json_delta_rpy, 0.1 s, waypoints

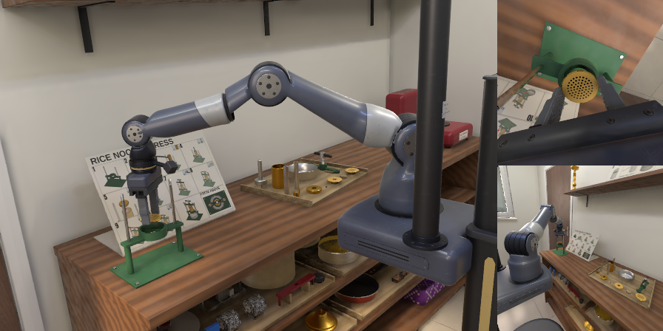R 531 458 144, 0 0 -100, -60 80 0, 54. Base. Camera -468 1009 597, 71 -64 -29, -68 -73 -7

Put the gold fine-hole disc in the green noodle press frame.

{"arm": {"position": {"x": 2.3, "y": -1.0, "z": -15.2}, "grip": 0.41}}
